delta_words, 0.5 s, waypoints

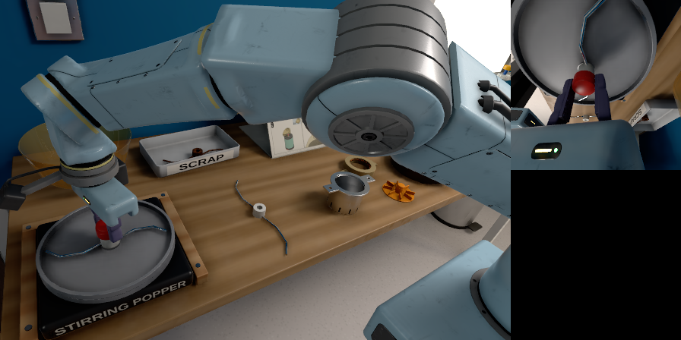R -194 357 344, 0 100 0, -76 0 65, 30. Camera 440, 6 57 82, 99 -11 0

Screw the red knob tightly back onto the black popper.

R right 15 down 3 away 3 cw 65 close 30
